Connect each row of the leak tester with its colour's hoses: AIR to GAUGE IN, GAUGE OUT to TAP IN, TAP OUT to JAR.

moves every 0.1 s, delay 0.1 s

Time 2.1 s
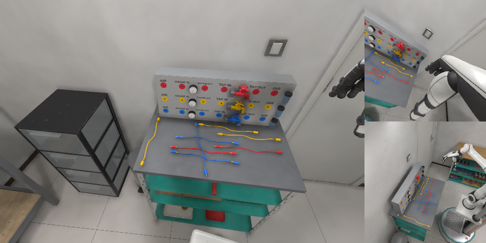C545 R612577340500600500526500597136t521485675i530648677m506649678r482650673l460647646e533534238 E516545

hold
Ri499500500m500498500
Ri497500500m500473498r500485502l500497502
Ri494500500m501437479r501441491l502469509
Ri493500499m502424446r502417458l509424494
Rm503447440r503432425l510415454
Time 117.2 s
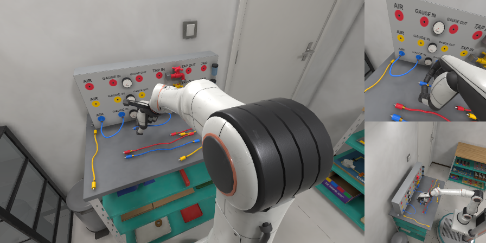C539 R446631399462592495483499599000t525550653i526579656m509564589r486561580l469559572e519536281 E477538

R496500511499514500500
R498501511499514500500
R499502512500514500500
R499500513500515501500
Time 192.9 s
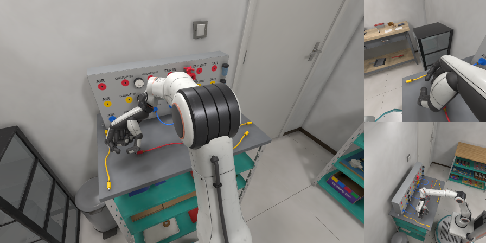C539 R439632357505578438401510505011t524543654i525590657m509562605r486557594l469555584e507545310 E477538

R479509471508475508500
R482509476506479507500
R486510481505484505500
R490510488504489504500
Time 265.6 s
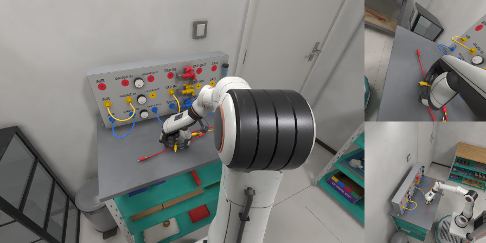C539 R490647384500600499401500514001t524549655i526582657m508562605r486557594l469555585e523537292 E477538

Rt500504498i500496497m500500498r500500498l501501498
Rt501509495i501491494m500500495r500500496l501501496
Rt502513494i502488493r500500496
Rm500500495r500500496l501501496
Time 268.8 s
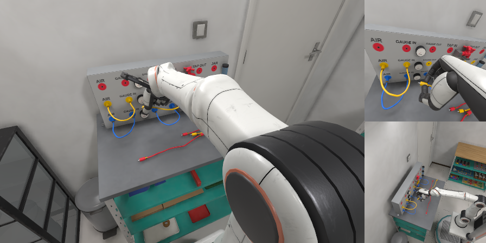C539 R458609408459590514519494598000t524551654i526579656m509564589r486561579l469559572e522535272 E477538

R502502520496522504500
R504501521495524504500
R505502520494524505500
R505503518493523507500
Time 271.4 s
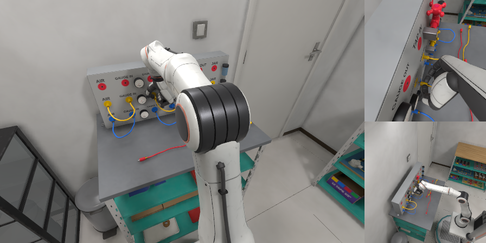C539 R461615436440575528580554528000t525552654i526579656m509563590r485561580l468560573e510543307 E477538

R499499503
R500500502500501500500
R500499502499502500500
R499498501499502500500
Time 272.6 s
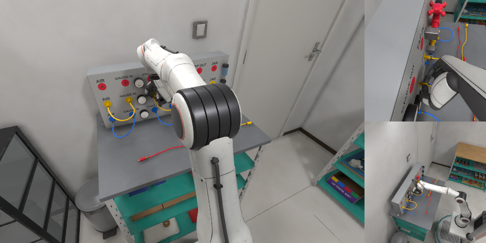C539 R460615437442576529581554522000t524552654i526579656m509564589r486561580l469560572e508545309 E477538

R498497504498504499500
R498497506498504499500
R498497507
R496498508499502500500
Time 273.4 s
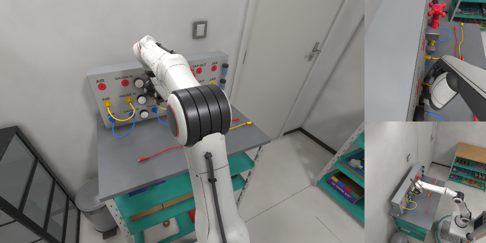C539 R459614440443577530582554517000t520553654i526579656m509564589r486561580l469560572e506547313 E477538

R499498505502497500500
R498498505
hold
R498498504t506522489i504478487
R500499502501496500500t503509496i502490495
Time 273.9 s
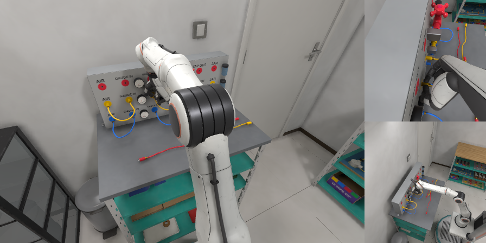C539 R459614440443576530582554520000t520553654i526579656m509564589r486561580l469560572e507546313 E477538

R502500499503492501500t500499500i500499500
R502501498503493501500i500501500
Rt500499499i500502500
Rt500499499i500503500
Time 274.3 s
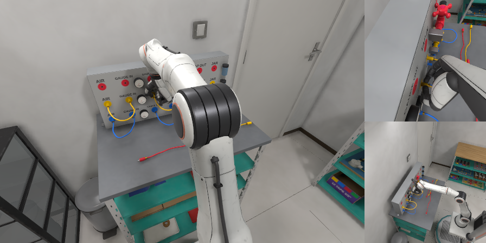C539 R460614439440574528580554528001t521550654i527580657m509564589r486561580l469560572e509545310 E477538

Rt499498499i499503500
hold
R501498499
R504494497
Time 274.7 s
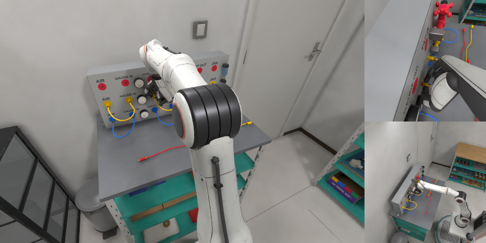C539 R460615439440575528580554528004t520548653i526583656m509564589r486561580l469560572e509545310 E477538

R509489494500499500500t502501501i500501500m500498506r500499502l501497503
R516480489t503501501m500497510r501497509l500498504
R521472485t503500501i499502500m500497511r501499507l500497508
R527469485499502499500t502495500i499506500m500500504r500499504l500500505
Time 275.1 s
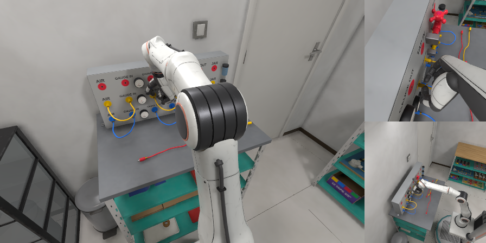C539 R464609436439574528579554529003t522548654i526584657m509562597r486558585l469557576e512542304 E477538

R533473488498505498500m500500503r499500503l501500503
R542486495496511496500m500500503l501500502
R552501502494516493500t501499500m500499504r500500503l501500502
R555513508493520492500m500500503r500500503l500500502
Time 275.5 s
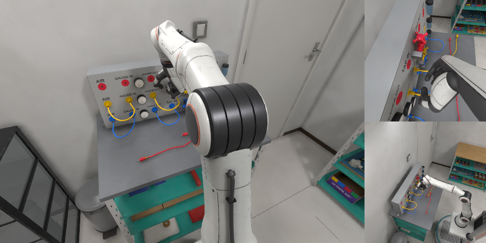C539 R481600433446578532584551517010t524544654i525590657m509561602r486558589l469556581e515541303 E477538

R555517511494522492500m500501503r500500503l500500502
R556519510494522491500
R557519507494523490500r500499502l501499501
R556520503494525490500l501499501
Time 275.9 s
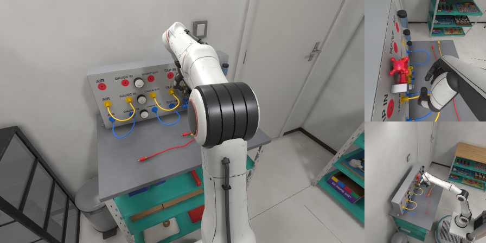C539 R506608437467586538590541485011t524543654i525590657m509561605r486558593l469556583e515545313 E477538

R554521500494526489500i500499500
R554524499494526488500
R554525499494526488500
R554525497495527489500
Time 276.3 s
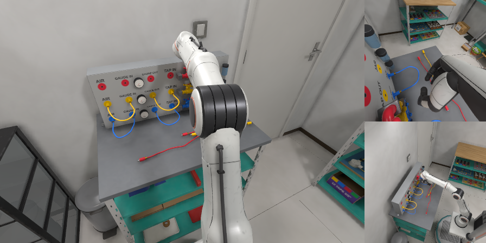C539 R530618437495593537583525450011t524544654i525590657m509561605r486557594l470555584e517553325 E477538

R554524495496527489500
R555519490497528488500
R555514485498528488500
R551514485499526489500
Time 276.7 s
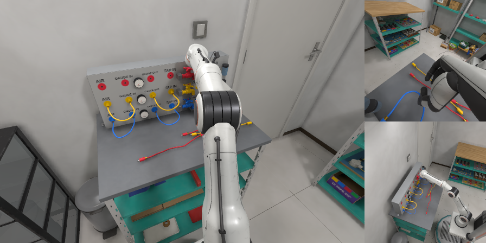C539 R555626434523593528559510420011t524544654i525590657m509561605r486557594l470555584e521564337 E477538

R545518488499524489500
R536523492498520489500
R526524494498514491500
R516521496499509494500
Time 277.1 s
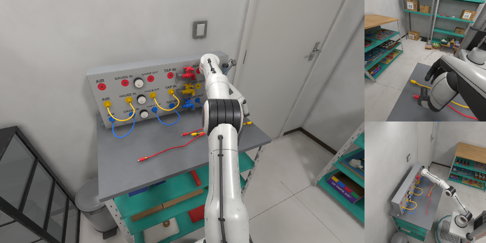C539 R574634429543589516532501405011t524544654i525590657m509561605r486557594l470555584e526576346 E477538

R509515497500505496500
R503508498
R501503499
R500500499
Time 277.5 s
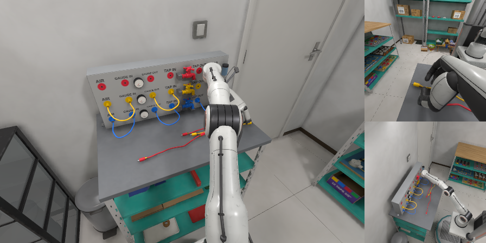C539 R578640428549587513526500403011t524544654i525590657m509561605r486557594l470555584e527579348 E477538

hold
hold
hold
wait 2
R500499499500501500500
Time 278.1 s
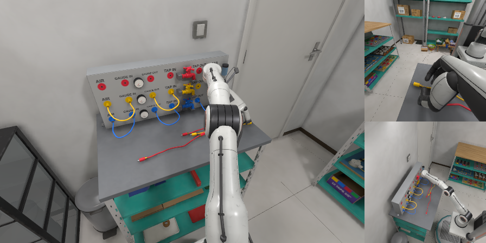C539 R578640428548587513526500403011t524544654i525590657m509561605r486557594l470555584e527579348 E477538

R499499499
R499499498
hold
hold
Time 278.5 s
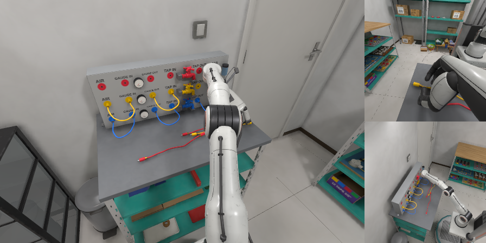C539 R578640428549587512525500403011t524544654i525590657m509561605r486557594l470555584e527579348 E477538

R499499499
R500499499
R506502499500499500500
R513506498500497501500
R517509498500497501500
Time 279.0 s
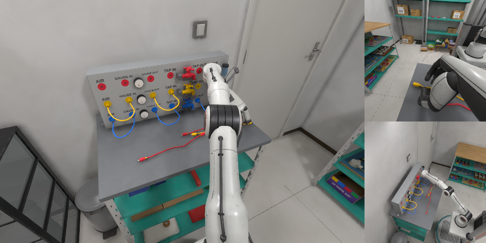C539 R579641428548587513526499404011t524544654i525590657m509561605r486557594l470555584e528579347 E477538

R517508498501497501500
R512509498
R507509498
R503509499
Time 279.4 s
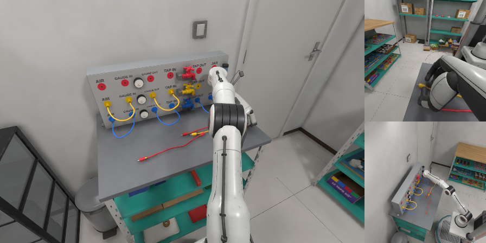C539 R585646428547587515530500404011t524544654i525590657m509561605r486557594l470555584e531578347 E477538

R501508499
R499504499
hold
hold
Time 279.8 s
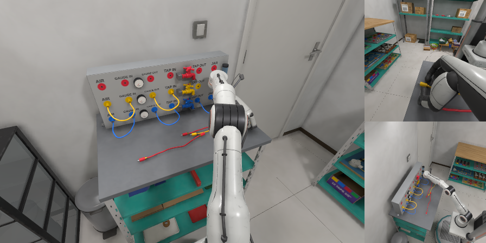C539 R586649428547587515530500404011t524544654i525590657m509561605r486557594l470555584e531578347 E477538

hold
R500499499
R500500499
R500502499
R500503499
R500503499t500501501i500498500
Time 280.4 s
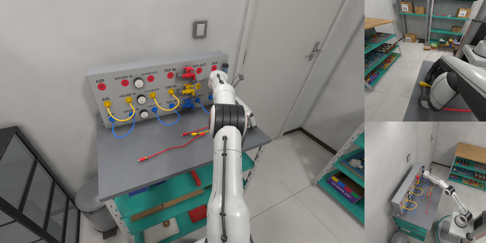C539 R586649428547587515530500404011t524544654i525590656m509561605r486557594l470555584e531578347 E477538

R500503499t500504500i501495500
Rt500504500
R499503499t499504500i500496500
Ri500496501
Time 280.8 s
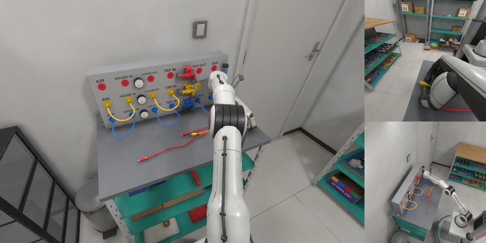C539 R586650428547587515530501404005t525547654i526585656m509562605r486557594l470555584e531579347 E477538

R500503498i500496501
Rt499503501i500496501
R500503499t499503500i500496500
Rt500499500i499500500
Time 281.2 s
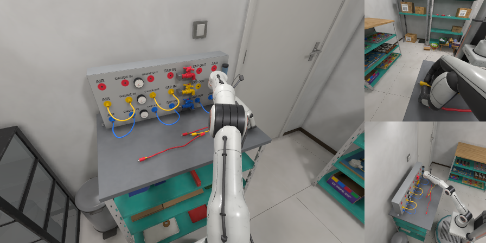C539 R586650428547587515530501404001t525549655i526581657m509562605r486557594l470555584e531578347 E477538

Rt500503498i501496498m500500499r500500499l500500499
Rt501508497i502492496m500500496r500500496l501501497
Rt501512495i502488494m500500495l501501496
Rm500500495r500500496l501501496
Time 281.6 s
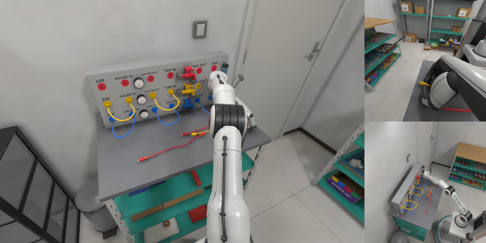C539 R586650428547587515530501405000t525550653i527579655m509562602r486557591l470556582e531578347 E477538

Rt501512495i502489495m500500495r500500496l501501496
Rm500500496r500500496
Rm500500496r500501496l500501497
Rt500512495m500500496r500501496l500501497
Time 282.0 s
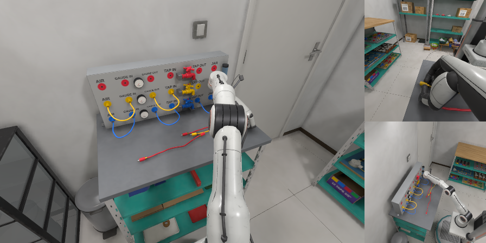C539 R586650428547587515530501404000t526551653i527578655m509562596r486557586l470557578e531578347 E477538

Rm500500496r500501496l500501497
R500490498499499500500m500500496r500501496l500501497
R500475498499497500500
R499456498500494500500t501511495i501491495m500502498r499502498l500501498
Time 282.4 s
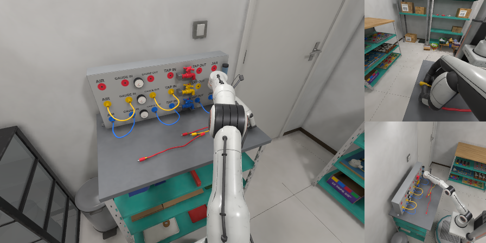C539 R586647428546587515531500405000t524551654i527578656m509562591r486559581l469559573e530577346 E477538

R498445497500491500500m500502498
R498439497500489499500t502511495r499502499
R498436497500488499500t502512495i502489495
R498435497500487499500r500501499
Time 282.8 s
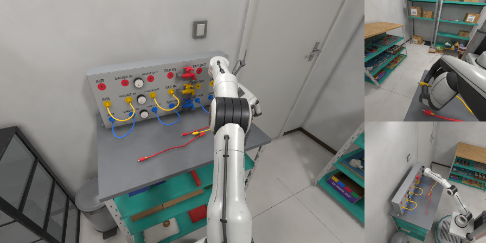C539 R585624428544587522544500410000t524551654i526578656m509564589r486560580l469559572e529565337 E477538

R498435498500486499500t502513494
R496434498501486498500i502488494
R494436498501486498500
R487438496500484497500
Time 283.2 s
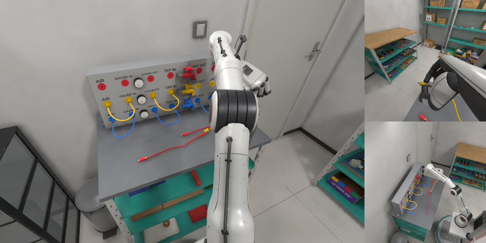C539 R583595428539587531562500422000t524551654i526578656m509564589r486561579l469559572e526555328 E477538

R478443494500481497500
R463456491499479497500
R450474487497478497500
R442496489494477496500
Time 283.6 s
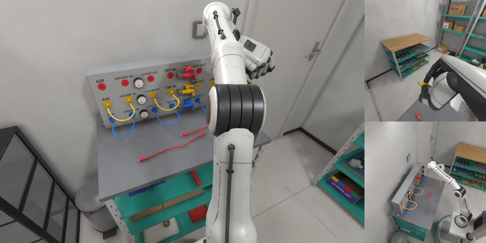C539 R571574426532586540582496443000t524551654i526578656m509564589r486561579l469559572e521545312 E477538

R442511492494477495500
R450523505494477493500
R463527520494479490500
R480533536496481487500
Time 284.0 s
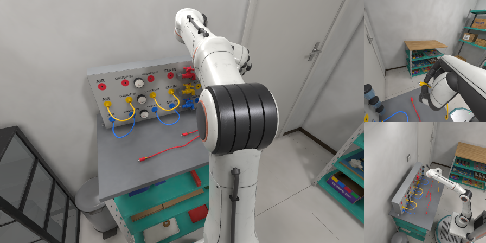C539 R548580426526587542595483475000t524551654i526578656m509564589r486561579l469559572e517540302 E477538

R496535547500483485500
R508536550503485485500
R513539549505485485500
R513541543506483484500
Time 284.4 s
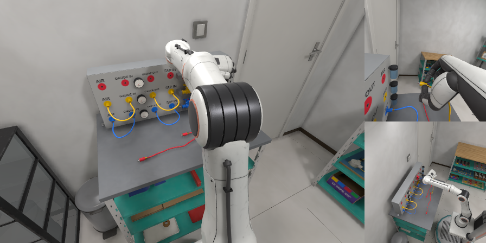C539 R546595446534580548592461499000t524551654i526578656m509564589r486561579l469559572e515545311 E477538

R509540535505482484500
R505531520504482484500
R502521506503484484500
R499510498503487485500
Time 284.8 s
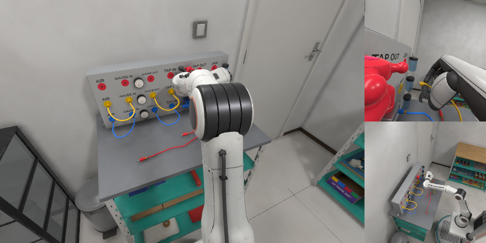C539 R549610459538569561578441519000t524551654i526578656m509564589r486561579l469559572e516546314 E477538

R499508498503490487500
R500508500502493491500
R501508502501495494500
R501505502501497497500i502490495
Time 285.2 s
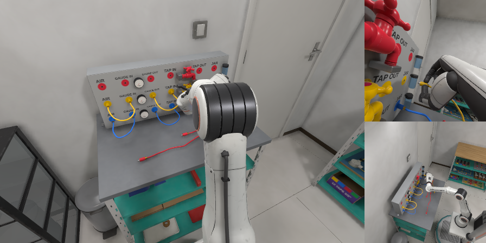C539 R549613459540561568564428527000t524551654i526578656m509564589r486561579l469559572e517546314 E477538

R501502500501499499500t502509496i501493497
Rt502506498i501496499
R500498499500500500500i501495498
hold
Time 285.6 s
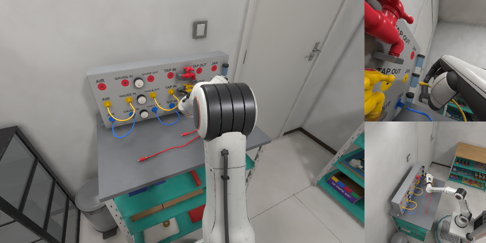C539 R549615459540560570562427528000t525551654i526579657m509564589r486561579l469559572e517547315 E477538

hold
hold
R497498507t501508497i501494497m500500501
R494498515t501512494i502490494r500500501l501500501
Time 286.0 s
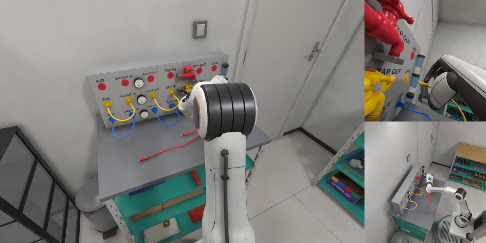C539 R549614460540560569562427528000t525551655i526579657m509564589r486561579l469559572e517547316 E477538

R493499519t501513494i502489494
R494499517t501513494i502488494r500501500
R494499514t502516493i503486493
R496499509t502518491i503483490m500500499
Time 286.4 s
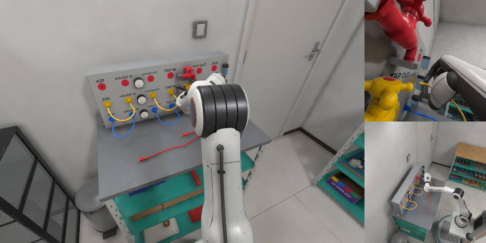C539 R546614468540560569562427528000t525551654i526579657m509564590r486561580l469560573e516551321 E477538

R498499505r499500499l500500499
R499498503t502513494i498487493m500501498r499500498
R499498502m500501499
R499499502t507513494
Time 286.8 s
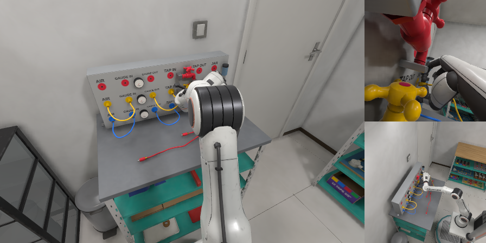C539 R545614471540560569562427528000t522552655i530578657m509564588r485561579l469560572e515552323 E477538

R499499502501501500500t506514493i501487492m500500501
R499499502501502501500t504517491i503485491r500501500
R497500502502502501500t504520489i504483489
R496501502502502501500t503522488i504480488
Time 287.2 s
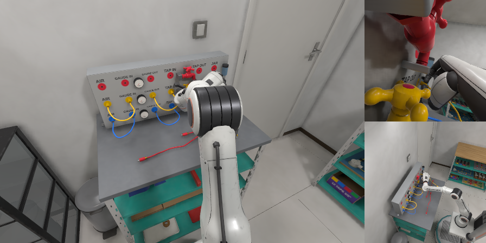C539 R544614471541560569563427526000t526551655i526578657m509565589r486561579l469560572e515553324 E477538

R497501502502502500500t504525486i505478486
R497499502502501500500t504527485i505476484
hold
R498499503500500500500
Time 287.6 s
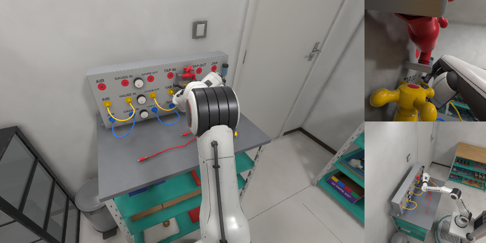C539 R544614471542558570565427522000t526552655i526578657m509565589r486562579l469560572e514554325 E477538

Rt504527484
hold
R497499502
R496499501
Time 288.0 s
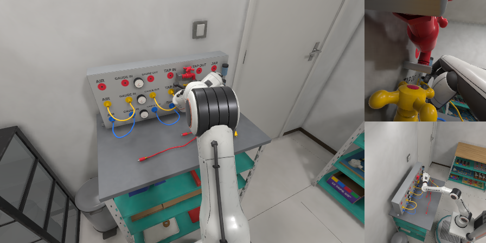C539 R544615471542558570565427522000t526552655i527578657m509565589r486562579l469560572e514554326 E477538

R496499500
hold
R497499501
R499499502
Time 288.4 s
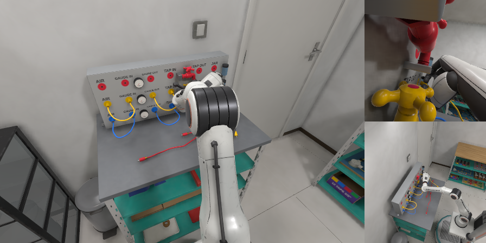C539 R544614471542558570565427522000t526552655i527578657m509565589r486562579l469560572e514554325 E477538

R500500503
R501500503
hold
R498499502
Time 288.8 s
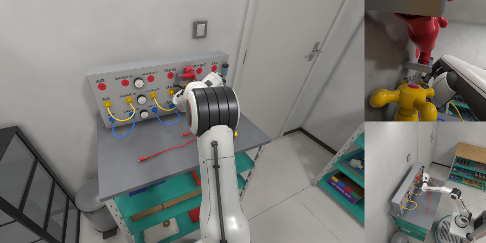C539 R545615471542558570565427522000t525552655i527578657m509565589r486562579l469560572e514554325 E477538

R496499503
hold
hold
hold
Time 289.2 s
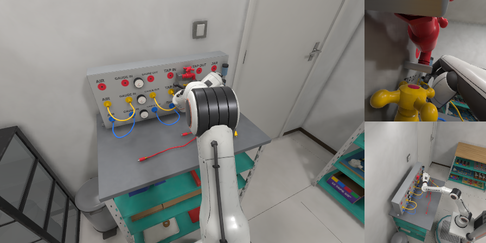C539 R544615471542558570565427522000t525552655i527578657m509565589r486562579l469560572e514554326 E477538

hold
R496500503501502501500
R494501504505505502500
R493501505506506503500
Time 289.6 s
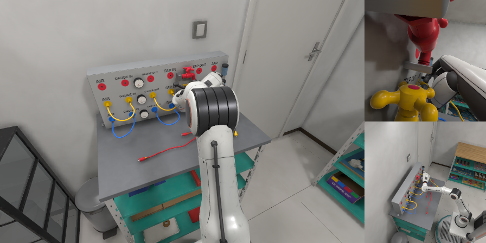C539 R544615471542557570566428519000t525552655i527579657m509565589r486562579l469560572e513555327 E477538

R492499508504504502500t503526485i505475483
R493499509502503501500
R495501509502503500500
R495501508501501500500
